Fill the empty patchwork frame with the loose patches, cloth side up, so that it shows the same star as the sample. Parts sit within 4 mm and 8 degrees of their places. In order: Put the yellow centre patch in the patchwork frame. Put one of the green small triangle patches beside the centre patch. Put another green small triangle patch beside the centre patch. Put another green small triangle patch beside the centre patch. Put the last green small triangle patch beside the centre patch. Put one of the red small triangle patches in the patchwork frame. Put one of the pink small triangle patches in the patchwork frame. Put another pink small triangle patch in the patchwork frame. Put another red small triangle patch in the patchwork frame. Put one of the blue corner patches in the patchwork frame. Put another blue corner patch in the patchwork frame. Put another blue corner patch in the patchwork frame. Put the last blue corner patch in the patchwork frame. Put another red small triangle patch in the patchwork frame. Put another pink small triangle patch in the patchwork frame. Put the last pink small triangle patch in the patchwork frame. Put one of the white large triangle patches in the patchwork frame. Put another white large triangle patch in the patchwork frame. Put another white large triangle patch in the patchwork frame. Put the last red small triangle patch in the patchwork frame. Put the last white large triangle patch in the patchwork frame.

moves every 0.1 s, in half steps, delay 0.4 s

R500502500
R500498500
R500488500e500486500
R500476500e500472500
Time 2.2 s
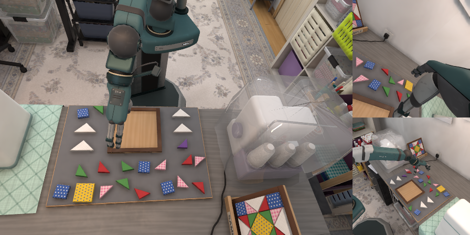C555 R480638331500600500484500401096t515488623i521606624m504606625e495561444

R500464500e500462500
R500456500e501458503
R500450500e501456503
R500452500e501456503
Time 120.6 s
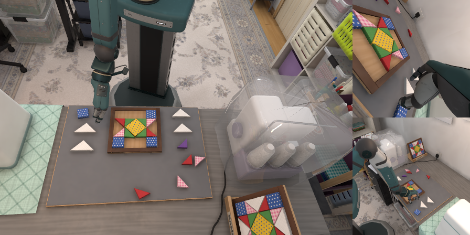C555 R449678367465594496517502401035t515513625i515581626m507544574e464542420

R494510504
hold
hold
R500516500t500505500i500495500
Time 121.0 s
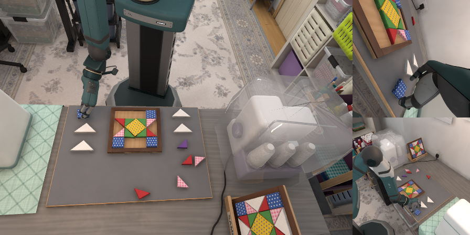C555 R434683374452587491518500402035t515513625i515581626m507544574e455549417

R502528501501502498500
R502524501t500505500i500495500
R500512500t500504500i500494500
Rt500504500i500494500
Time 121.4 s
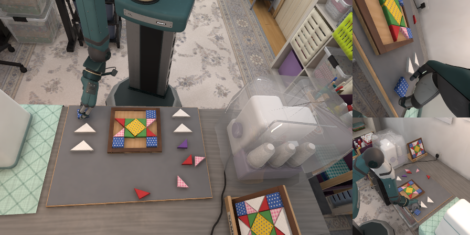C555 R433684374451587491518500402035t515513625i515581626m507544574e454550417

Rt500504500i500494500
Rt500502499i500497499
R500504500499502497500t500504499i500496499m500500498
R498502499502514486500t500506499i500494499m500500497
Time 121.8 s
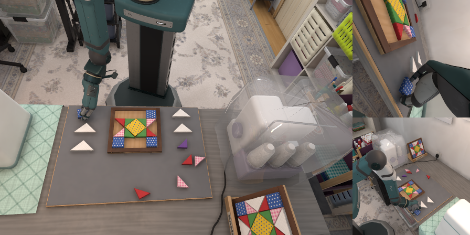C555 R433688374452587492517500401026t515518625i515575626m507544574e454553415

R496500498503526475500m500500497
R495500497501532470500m500500497
R495500497499534469500
R495500497498536471500
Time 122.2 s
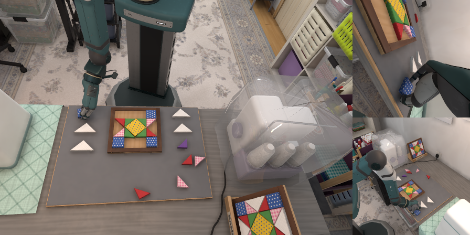C555 R433688374452587492517500401025t515519624i515572626m507544574e454553415

R494500499498536472500
R494502499495536473500
R496502500494536475500
R497502501496522485500
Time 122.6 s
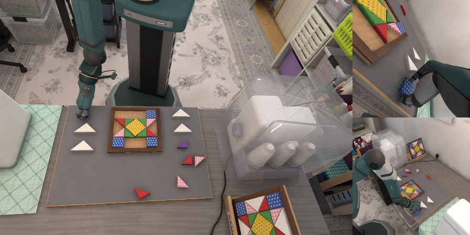C555 R433688374470596501495500400024t515519624i514572626m507544569e453551417

R497500501
R500486500
R502470501
R506462501
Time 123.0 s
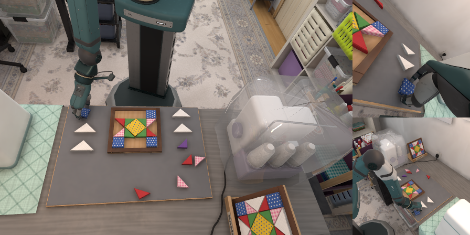C555 R433688374491600503468500405024t515519624i514572626m507544569e451550418

R514462502500498500500
R541468506500490500500
R573476510500484500500
R600488514500478500500
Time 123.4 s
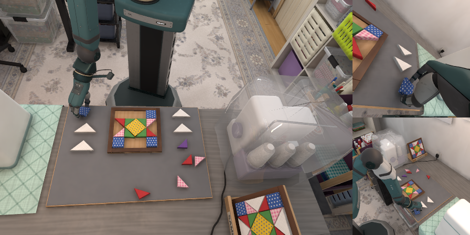C555 R433685374493600503465500406024t515519624i514572626m507544569e452547420

R612498515500472500500
R609508514500472500500
R596514512500476500500
R571522509501482498500
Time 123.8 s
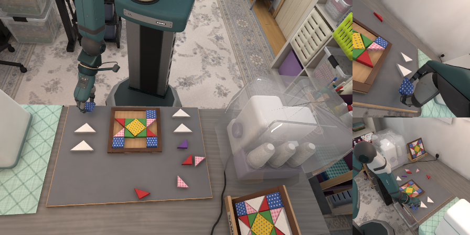C555 R441677375493600502471500404024t515519624i514572626m507544569e458540423

R547526504501490498500
R524518500
R509508500500498500500
hold
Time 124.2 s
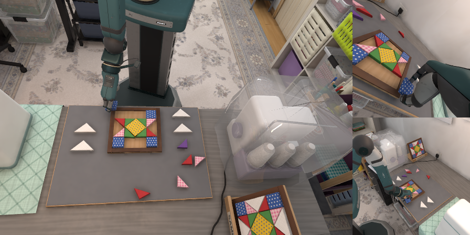C555 R463678378491600501490500401024t515519624i514572626m507544569e469539421

hold
hold
hold
R500508500
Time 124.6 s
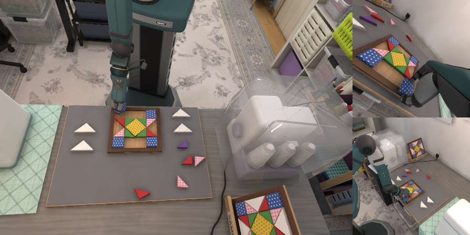C555 R469681379492600501495500400024t515519624i514572626m507544569e472541418

R501514498
R501516498
R500516500
R500510500498502499500
hold
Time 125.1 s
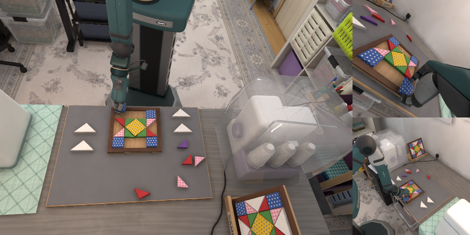C555 R469682379492600501495500400024t515519624i514572626m507544569e472542418

R500502500500500500500
hold
Rt500504500i501496500m500500499
Rt500501500i500499500m500500499
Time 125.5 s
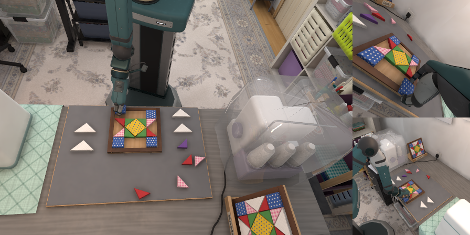C555 R469684379492600500494500400024t515519624i514572626m507544569e472544416

Rt500499500i500501500m500500501
Rt500497500i500503500m500500501
Rt500495500i500505500
Rt500496500
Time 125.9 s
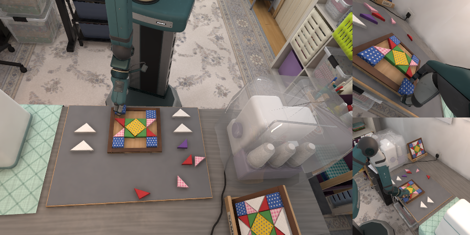C555 R469684379492600500495500400024t515519625i515572626m507544569e472544416

Rt500499500i500503500m500500502
Rt500501500m500500503
R500502500498500499500m499500504
R496500503488502503500
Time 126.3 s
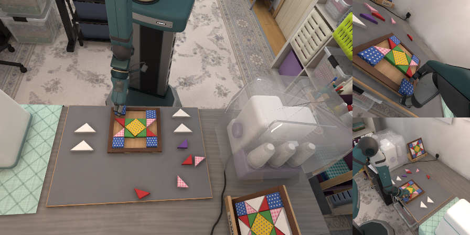C555 R469684379492600500495500400030t515515625i514576626m507544569e472544416

R494496504476502504500
R495496496m500500501
R498500486493500501500
R500502482
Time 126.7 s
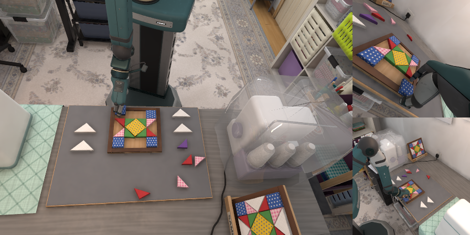C555 R469684379492600500494499400031t515515625i514578626m507544572e472544416

R501504485
R501502485
R502502486500498500500
R501502489
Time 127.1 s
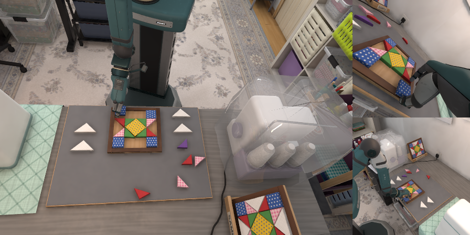C555 R468683377490599488494488401031t515515625i515578626m506544574e471546414

R501502494
hold
R500500500
R498492504
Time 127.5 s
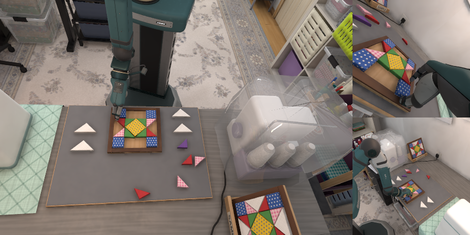C555 R468683374490599488495488401031t515515625i515578626m506544574e472547414

R499484506
R500488504
hold
hold
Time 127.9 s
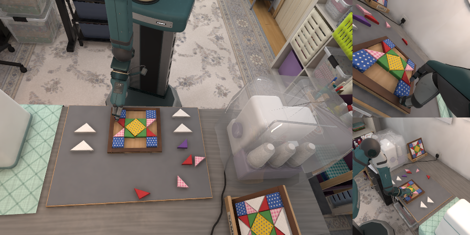C555 R468683373490599488495488401031t515515625i515578626m506544574e472547414

R512490493500496500500t500505500i500493500
R528482482502492501500
R551486467503486499500t500505500
R574494451504480500500t500502499i500496499
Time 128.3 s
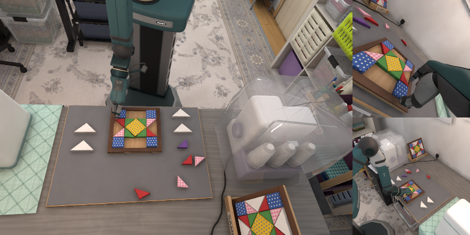C555 R468681374490599488495488401031t515515625i515578626m506544574e472544416

R593500438504476500500t500502500i500499500
R608500431504474500500
R613502429506474501500t500501500
R614502428506476501500
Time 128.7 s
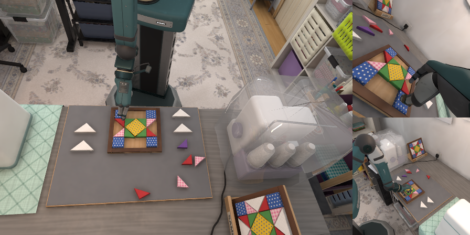C555 R474678370491599489500489401023t515520625i515572626m506544574e476542417

R616500428504478500500
R616500428504478502500
R616500428504480502500
R612504431504482502500
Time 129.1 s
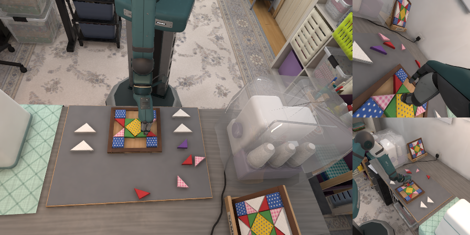C555 R495678356492599491519493402021t515522624i515572626m506544574e488544416

R602512438504484502500
R586520448502488501500
R558530466500492500500
R533534482500496500500
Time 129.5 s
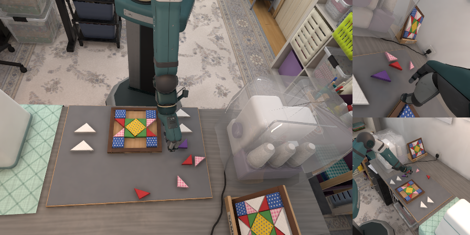C555 R521677339492600495536498407021t515522624i515572626m506544574e499550413

R514524493
R505510498
hold
R500502500
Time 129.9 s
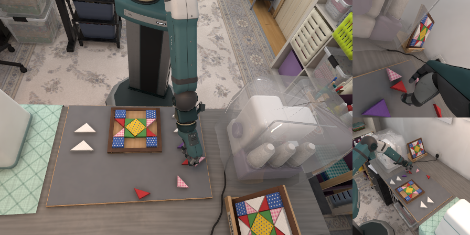C555 R537682329491600496544500410021t515522624i515572626m506544574e507561409

R500504500t500504500i500492499
R500516500
R500528500t500504500i500493499
R500524500t500504500i501495500
